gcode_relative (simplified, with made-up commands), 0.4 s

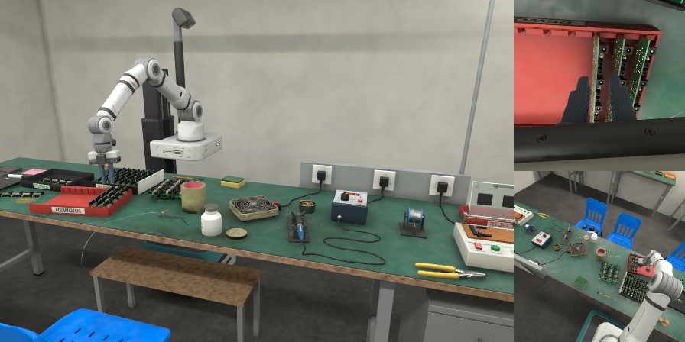R 37 -655 88, 8 -6 -100, 93 37 5, 20. Base. Camera 1066 -1792 569, -31 90 -30, 95 33 0

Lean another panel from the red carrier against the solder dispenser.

G91 G1 X-1.1 Y6.7 Z1.3 A2.2 B3.6 C-7.7 S20.3
